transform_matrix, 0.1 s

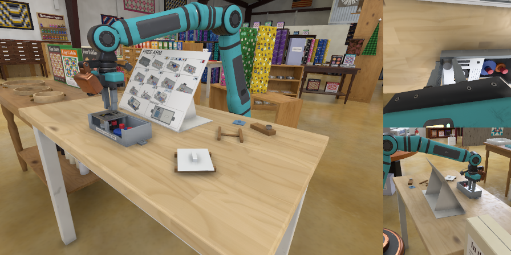R 763 -247 69, 0 0 -100, -12 99 0, 27. Base. Camera 1200 398 277, -78 -52 -36, -56 82 4
matrix: -0.993 -0.118 0.001 0.763 -0.118 0.993 0.001 -0.247 -0.001 0.001 -1.000 0.069; gripper: 0.027
base: 0.000 0.000 0.000

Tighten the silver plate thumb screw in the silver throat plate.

matrix: -0.704 -0.711 -0.001 0.762 -0.711 0.704 0.003 -0.247 -0.001 0.002 -1.000 0.069
